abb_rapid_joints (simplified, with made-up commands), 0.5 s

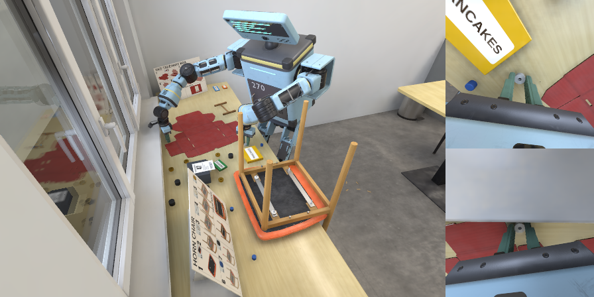R joints 96 45 -117 56 104 -57 26, 548 -453 14, -1 0 -100, -29 -96 1, 21. L joints 101 -6 -128 110 68 -59 139, 238 -33 14, 0 0 -100, 24 -97 0, 21. Torso joints 470. Base. Camera 1153 769 945, -52 -58 -62, -71 70 -6
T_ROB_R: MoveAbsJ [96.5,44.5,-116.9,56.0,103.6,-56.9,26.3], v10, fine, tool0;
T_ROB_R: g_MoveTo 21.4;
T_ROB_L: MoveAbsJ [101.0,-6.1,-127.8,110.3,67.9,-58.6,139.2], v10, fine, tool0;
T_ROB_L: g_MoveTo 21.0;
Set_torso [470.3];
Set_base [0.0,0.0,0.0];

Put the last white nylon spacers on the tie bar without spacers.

T_ROB_R: MoveAbsJ [99.5,46.8,-116.8,60.3,102.0,-58.9,28.3], v40, fine, tool0;
T_ROB_R: g_MoveTo 0.8;
T_ROB_L: MoveAbsJ [103.2,-5.4,-125.8,113.0,69.5,-60.1,139.1], v30, fine, tool0;
T_ROB_L: g_MoveTo 0.0;
Set_base [0.1,-0.2,0.0];
